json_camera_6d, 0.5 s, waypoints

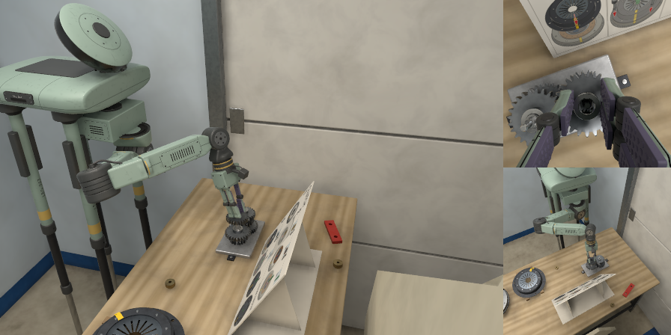R -45 136 1381, 27 92 28, -58 39 -71, 27. Base. Camera 925, -2 -88 -48
{"arm": {"position": [-0.045, 0.136, 1.381], "rotation": [0.766, -0.030, -0.642, -0.583, 0.390, -0.713], "gripper": 0.027}, "base": [0.000, 0.000, 0.000]}

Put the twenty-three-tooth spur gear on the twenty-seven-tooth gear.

{"arm": {"position": [-0.045, 0.155, 1.391], "rotation": [0.766, -0.030, -0.642, -0.583, 0.390, -0.713], "gripper": 0.015}, "base": [0.000, 0.000, 0.000]}
